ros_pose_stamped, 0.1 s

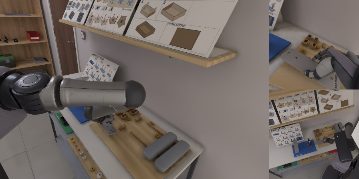R 384 -263 62, 34 26 -90, 61 -79 0, 25, tips 13 13 105, 13 64 106, 6 38 53, -9 36 47. Base. Camera -292 -486 655, 88 9 -47, 13 -99 5
pose: {position: {x: 0.3841, y: -0.2626, z: 0.0616}, orientation: {x: -0.924, y: -0.315, z: -0.206, w: 0.071}}
gripper: {position: 0.0248}
thumb: {thumb_x: 0.0127, thumb_y: 0.0132, thumb_z: 0.1046}
index: {index_x: 0.0125, index_y: 0.0638, index_z: 0.1056}
middle: {middle_x: 0.0057, middle_y: 0.0376, middle_z: 0.0530}
ring: {ring_x: -0.0085, ring_y: 0.0359, ring_z: 0.0468}
base: {forward: 0.0000, left: 0.0000, turn_left: 0.000}

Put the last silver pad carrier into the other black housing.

pose: {position: {x: 0.4318, y: -0.2453, z: 0.1120}, orientation: {x: -0.964, y: -0.155, z: -0.215, w: 0.035}}
gripper: {position: 0.0096}
thumb: {thumb_x: 0.0137, thumb_y: 0.0262, thumb_z: 0.1026}
index: {index_x: 0.0146, index_y: 0.0508, index_z: 0.1030}
middle: {middle_x: 0.0057, middle_y: 0.0376, middle_z: 0.0529}
ring: {ring_x: -0.0085, ring_y: 0.0360, ring_z: 0.0467}
base: {forward: 0.0001, left: 0.0000, turn_left: 0.000}
